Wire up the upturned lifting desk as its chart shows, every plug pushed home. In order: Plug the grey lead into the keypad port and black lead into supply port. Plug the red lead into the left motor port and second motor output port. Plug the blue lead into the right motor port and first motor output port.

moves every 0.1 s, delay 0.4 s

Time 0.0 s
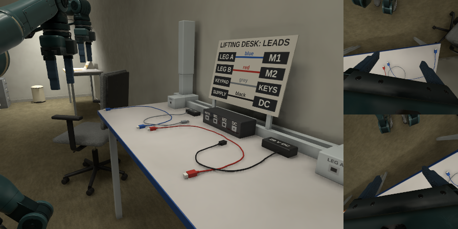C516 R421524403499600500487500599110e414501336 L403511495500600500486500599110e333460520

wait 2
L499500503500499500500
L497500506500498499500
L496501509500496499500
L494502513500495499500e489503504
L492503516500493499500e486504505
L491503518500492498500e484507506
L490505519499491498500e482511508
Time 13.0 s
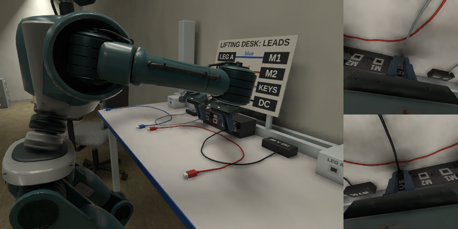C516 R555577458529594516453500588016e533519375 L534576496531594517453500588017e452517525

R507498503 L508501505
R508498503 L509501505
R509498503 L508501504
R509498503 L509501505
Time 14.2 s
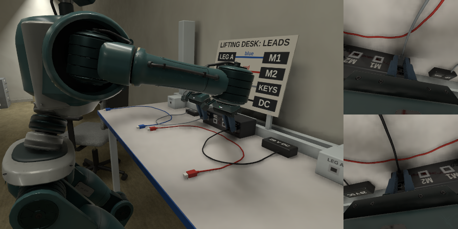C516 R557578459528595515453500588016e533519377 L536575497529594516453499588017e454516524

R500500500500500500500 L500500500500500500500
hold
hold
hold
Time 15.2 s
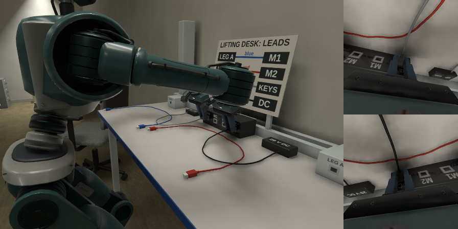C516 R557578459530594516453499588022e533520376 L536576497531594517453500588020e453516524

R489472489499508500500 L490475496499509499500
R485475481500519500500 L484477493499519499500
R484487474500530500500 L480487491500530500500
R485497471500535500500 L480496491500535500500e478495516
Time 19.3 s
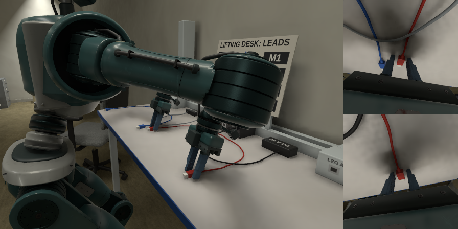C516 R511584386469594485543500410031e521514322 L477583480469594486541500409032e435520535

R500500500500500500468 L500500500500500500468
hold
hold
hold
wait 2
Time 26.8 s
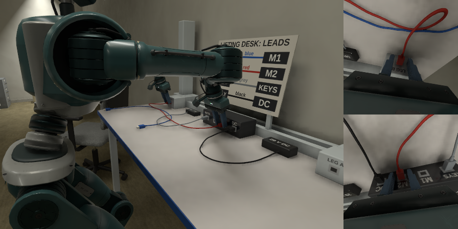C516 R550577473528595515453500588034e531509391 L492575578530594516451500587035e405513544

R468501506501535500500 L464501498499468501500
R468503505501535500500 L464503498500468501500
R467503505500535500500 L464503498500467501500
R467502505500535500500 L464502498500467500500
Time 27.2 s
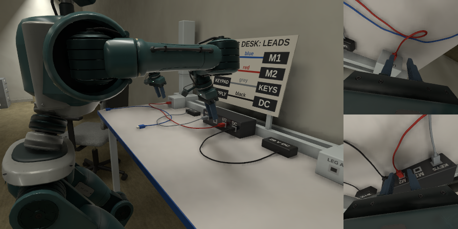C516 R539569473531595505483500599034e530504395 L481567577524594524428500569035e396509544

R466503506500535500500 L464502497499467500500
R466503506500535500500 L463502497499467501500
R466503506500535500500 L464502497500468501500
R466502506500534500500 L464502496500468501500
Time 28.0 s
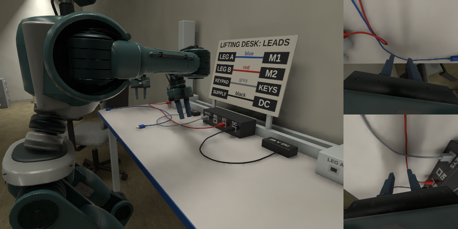C516 R510570477520594474578500562034e516509417 L449569574493594534402500478035e380507540

R465502508500535500500 L464503494500467501500
R465503508500534500500 L465502494500468501500
R465502509500535500500 L466501494500468500500
R464502509500535501500 L465502494500467500500
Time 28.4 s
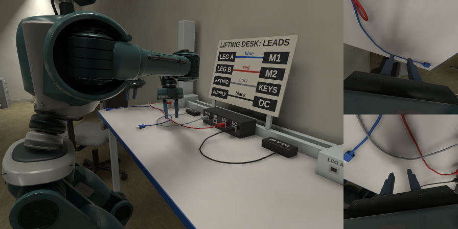C516 R495571480505594467599500514034e508512424 L433569572478594525425500434035e374506538

R466502509501534501500 L467502495499468500500e484497492
R467503509501534500500 L468501495499469500500e484499491
R469502509500531500500 L471501495500472501500e484498491
R476501507500524501500 L477501496500479501500e489497494
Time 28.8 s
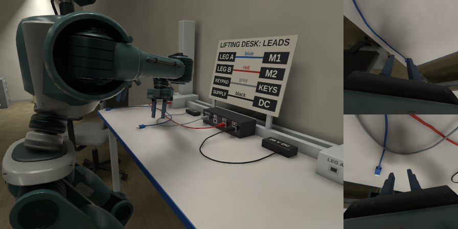C516 R479572483488594468593500463034e504514428 L418571570468594512465500406035e367504535

R484501505500517501500 L485501497500485500500e492498495
R493501503500509500500 L494501498500493500500
R498501501 L498500500500498500500
hold
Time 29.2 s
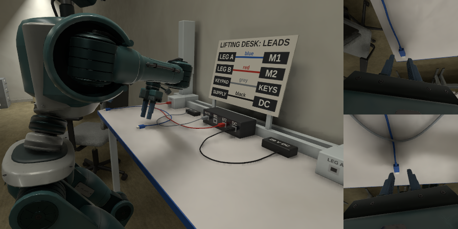C516 R465573487474594478565500424034e503518428 L404571567466594497509500400035e360503531

hold
hold
hold
hold
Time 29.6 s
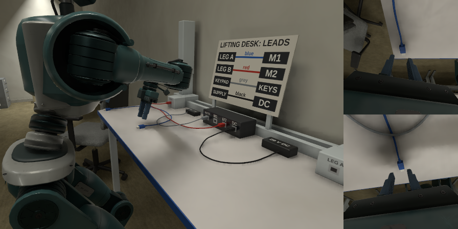C516 R462573488472594481556500417034e502519428 L401572567467594493519499402035e358502530

L501500500
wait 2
R500502500500500500497 L500502500500500500505
R500512498 L502514499
R499523496 L504525499500500500497
R500525496 L503526499
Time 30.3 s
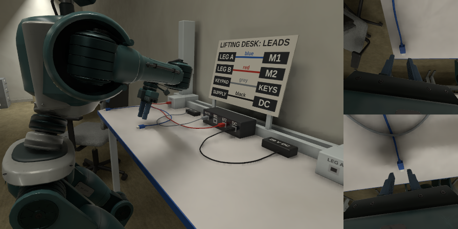C516 R462573488472594481556500417034e502519428 L402571567467594493518499402035e358502530

R500520498 L501521500
R500511500 L499512500
R500503500 L500504500
hold
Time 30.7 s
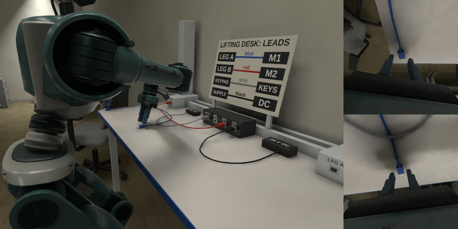C516 R462580487472594480556500417031e502522427 L403579566467594493518499402036e360502531

hold
hold
hold
R500500500500500500468 L500500500500500500464
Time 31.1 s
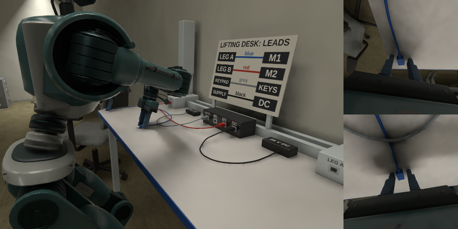C516 R462584486472594481556500417031e502524426 L403583566467594493518499402036e361503532

hold
hold
hold
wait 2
R502492497500496500500 L504493499500504500500
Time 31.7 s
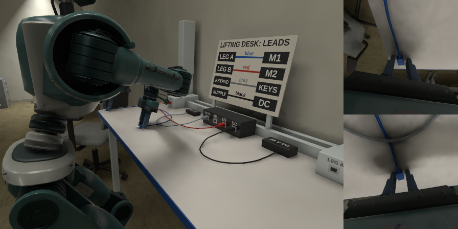C516 R462584486472594481556500417021e502524426 L403583566467594493518499402025e361503532

R507477491500488500500 L511480498500512500500
R516468479500478500500 L520469493500520500500
R524468464499470500500 L528465486500527500500
R529476453499467500500 L535472477500531500500
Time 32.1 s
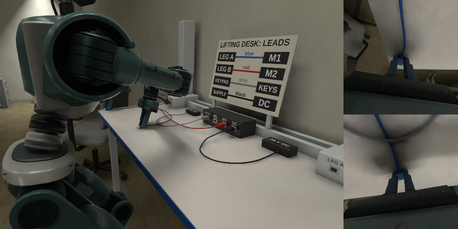C516 R462584486472594481556500417016e502524426 L403583566467594493518499402017e361503532

R532488447499467500500e534483466 L540484468500532501500
R534497443499468500500e533484462 L541494462500531501500
R534500443499469500500e530486459 L540499460499529500500
R533501444499470500500e526478459 L538500458499529499500
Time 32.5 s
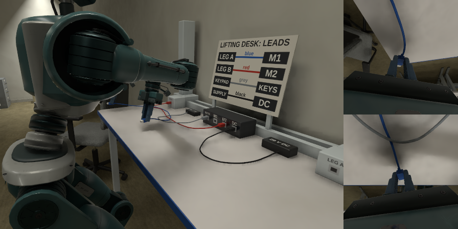C516 R469573477479594474578500438016e509518423 L411572563467594503490500400017e361503532

R533501444499470500500e523478456 L537500456499529500500
R534500444499469500500 L535500455500529500500
R534500445499469500500 L534501453499529500500
R534500445499469499500 L533501452499529500500e547507509
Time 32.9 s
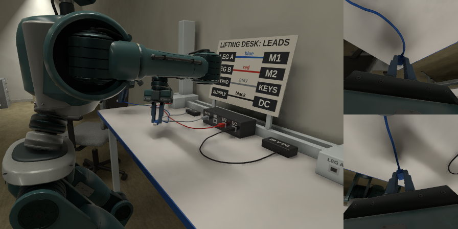C516 R483569454494594468598500481016e523511407 L429567548471594519446500416017e369504536

R532500446499470499500 L532500452499528500500
R532500446499470500500 L532500451499529499500
R533500445499470500500 L532500449499530499500
R533500446499470500500 L532500450500529500500
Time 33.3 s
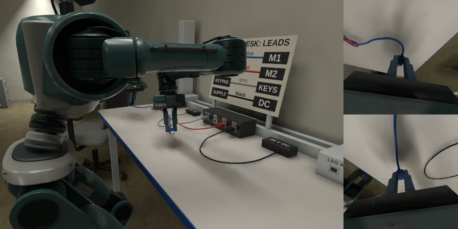C516 R499569430509594468596500528016e533504385 L445567528482594529415500448017e385508542

R532500447499469500500 L532500451500529500500e561504488
R532500447499469500500 L533500450499529500500e560495483
R532499447499470499500 L534499451499528499500e557492477
R535499448499469499500 L538500454499529499500e551494474
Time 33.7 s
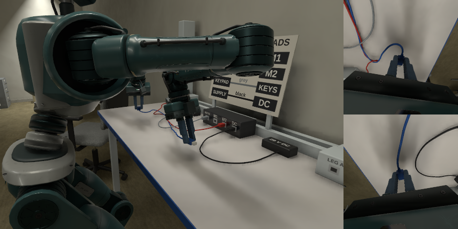C516 R513570406523594476574499567016e534500355 L459567507497594534401500490017e409512543

R539500452499469500500 L543500459499528499500e542497475
R545500460499471500500 L549499469499526499500e532495478
R552500469499472499500 L555500479499523499500
R558499482499475499500 L558500491499519499500
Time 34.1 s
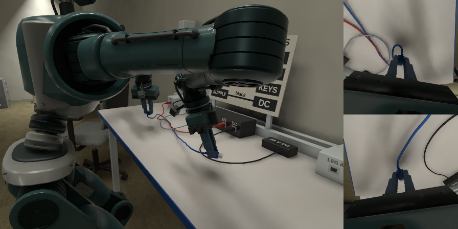C516 R528569384531594489536499593016e518501317 L474567485511594533406500533017e436512536

R560499495499480499500 L558500502499515499500
R561499506499484499500 L558500510499512499500
R562499514499487499500 L558500515499510499500
R560503517499488500500 L556505517500510498500
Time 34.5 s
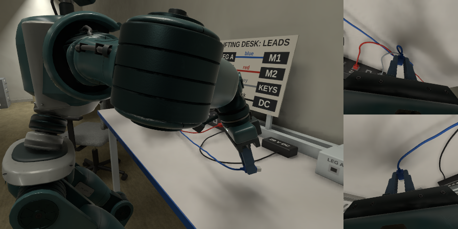C516 R548570367533594503492499600016e496506299 L495567471523594526426500567017e452510526

R557510519500488500500 L552513518500510498500
R545516517500489499500 L541518515500508499500
R528520514499492499500e521501527 L526519512500505499500
R514516509500495499500 L512515508500503499500
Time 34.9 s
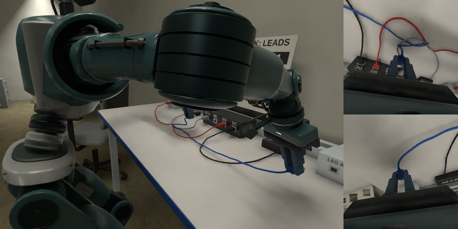C516 R574570368532594511468500595016e508503307 L520566473527594520441500581017e457510521

R505508505500498500500
L500502502
L500500501
hold
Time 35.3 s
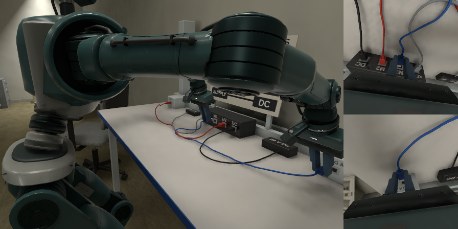C516 R594576375530594515454500589016e521502321 L538573479530594517451500587017e461514516

hold
hold
hold
hold
R502500501 L501500502
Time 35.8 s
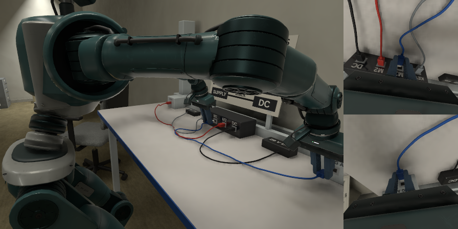C516 R595578376529594516452500588016e523503323 L539575480531594516452500588017e461515516

R504499501 L501501505
R505499501499499501500 L502501505499501501500
R505500501 L502501505
R505500502 L503501504
R505500502 L504501503
R505500502 L504500502
R504500502 L504500502
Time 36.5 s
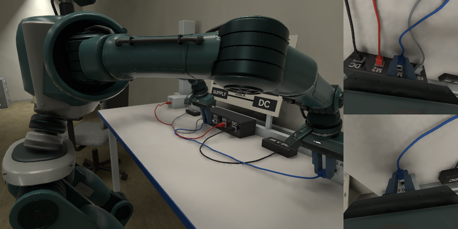C516 R596578376529594516452500588016e523503325 L539575481531594516453500588017e461515517

R504499502 L504500502
R505500502 L504501502
R505500503 L505501503
R505500503 L505501503
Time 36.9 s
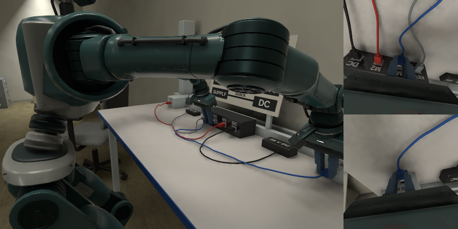C516 R598578377528595515452500588016e525503327 L540575483530594515453501588017e461515516

R505499503 L505501503
R506499503 L506501504
R507499504 L507501504
R507499504 L508501505
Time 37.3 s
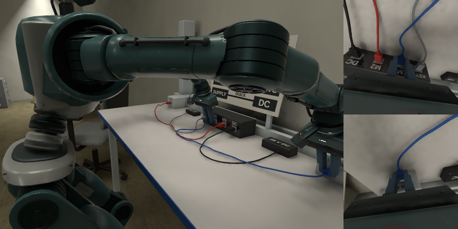C516 R600578378528595515452500588016e526503329 L542575483530594515453501588017e462515516

R509499504 L509501505
R510500505 L509501505
R509500505 L510501505
L510501506
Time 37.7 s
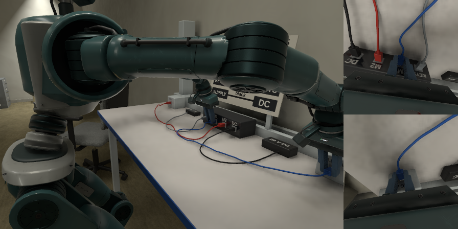C516 R601578378527595515452500588016e527503331 L543575484529595515453500588017e462515515

L509501505
R505500503 L507501504
R503500502 L505501503
R501500501 L503501502
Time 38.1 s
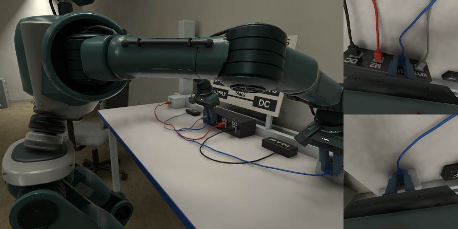C516 R602578379527595515452500588016e528504333 L543575484528595515453500588017e463515514

R500500500 L502501501e499496502
hold
hold
L500500500500500500500
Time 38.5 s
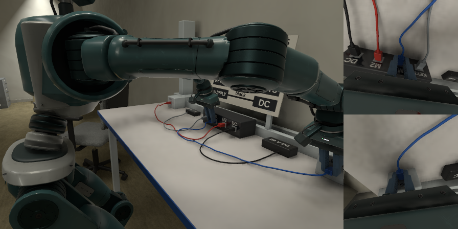C516 R602578379527595515452500588016e528504332 L543575484528595515453500588017e463515514

hold
hold
hold
R500499500500500500533 L500500500500500500533
hold
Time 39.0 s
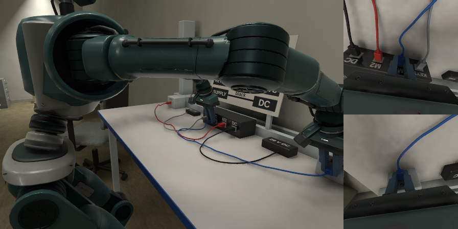C516 R602578379528595515452500588016e527504331 L543575484529594515453500588017e463514515

R500500500
hold
hold
hold
R499499500 L500499500
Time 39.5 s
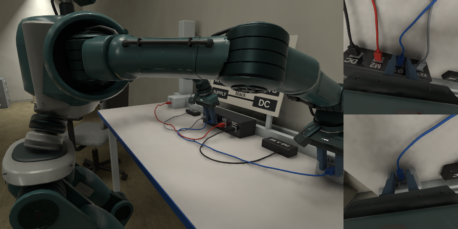C516 R602578379528595515452500588027e527503331 L543575484530594515453500589025e462514515

R496489498 L496488500
R492476496 L491474500
R482469494 L478469504
R472470491501501500500 L464472509
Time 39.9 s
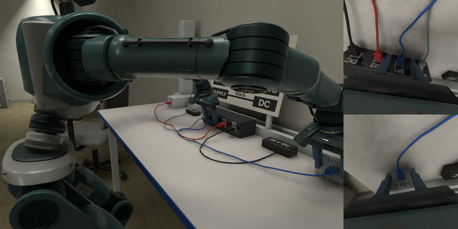C516 R602578379528595515452500588049e527504331 L543575484529594515453500588050e462514515

R464474490501501499500 L455477513500499500500
R460479490 L453480515e464487531
R466484491501500500500 L460485513
R475489493501500500500 L470490510501500500500
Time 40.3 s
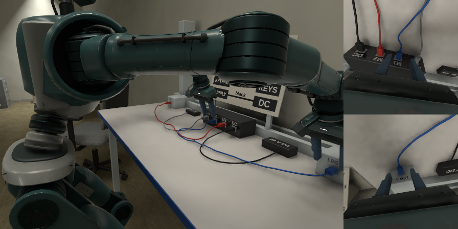C516 R598569377528595515452500588049e524500325 L538566485530594515453500589050e459510519

R486495496 L483495506
hold
R499500500
L500501500
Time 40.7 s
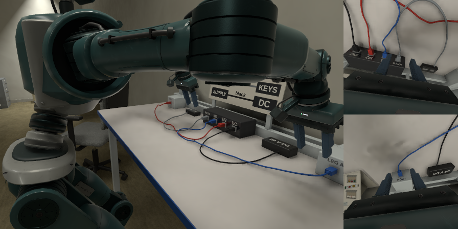C516 R583559373530594516453500588049e513499312 L520557490531594516453501588050e445505531

hold
hold
hold
L499501500
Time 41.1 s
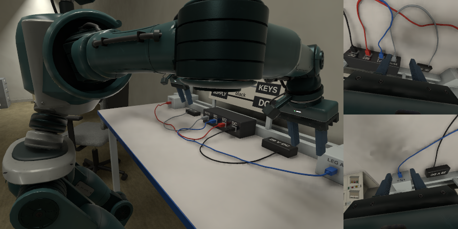C516 R579558372530594516453500588049e511499309 L515556492531594516453500588050e442504534

hold
hold
hold
hold
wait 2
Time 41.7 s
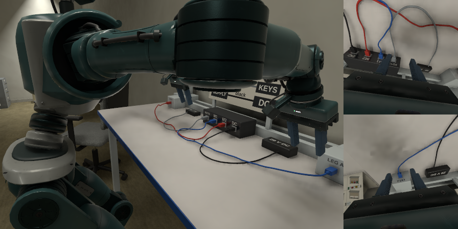C516 R579558372530594516453500588049e511499309 L515556492530594516453500588050e441505534

hold
hold
hold
hold
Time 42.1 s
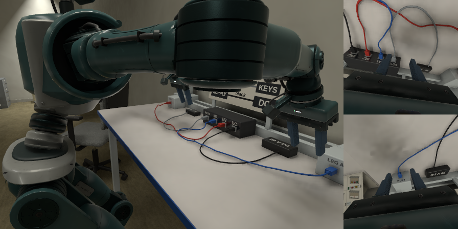C516 R579558372530594516453500588049e511499309 L515556492530594516453500588050e441505534

hold
hold
